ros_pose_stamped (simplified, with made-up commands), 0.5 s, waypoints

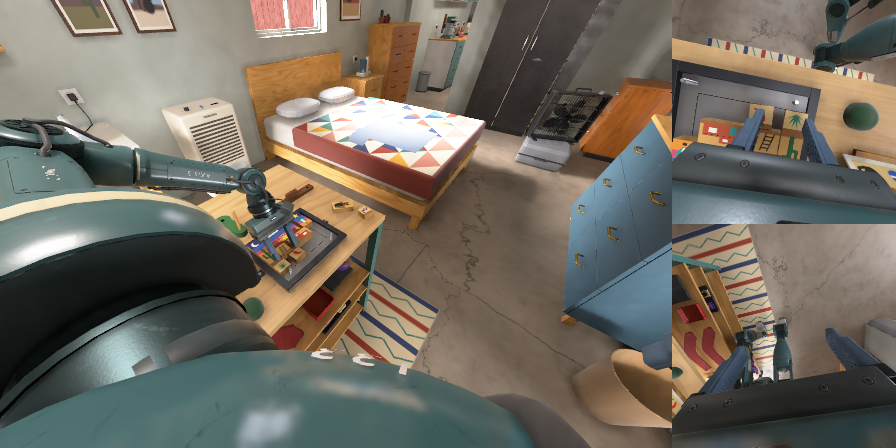R 356 -216 319, 0 0 -100, 0 -100 0, 110. L 313 419 85, 1 -37 -93, -100 2 -2, 54. Base. Head 39 44. Camera 92 52 572, 56 46 -69, 64 -77 0
right_pose: {position: {x: 0.3558, y: -0.2161, z: 0.3189}, orientation: {x: -1.000, y: 0.000, z: 0.000, w: 0.000}}
right_gripper: {position: 0.1100}
left_pose: {position: {x: 0.3131, y: 0.4192, z: 0.0852}, orientation: {x: 0.686, y: -0.703, z: 0.139, w: 0.126}}
left_gripper: {position: 0.0536}
base: {forward: 0.0000, left: 0.0000, turn_left: 0.000}
head: {pan: 0.689, tilt: 0.766}

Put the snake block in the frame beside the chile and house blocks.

right_pose: {position: {x: 0.3561, y: -0.2160, z: 0.3188}, orientation: {x: -1.000, y: 0.000, z: 0.000, w: 0.000}}
left_pose: {position: {x: 0.5069, y: 0.3698, z: 0.0780}, orientation: {x: 0.600, y: -0.800, z: 0.008, w: 0.005}}
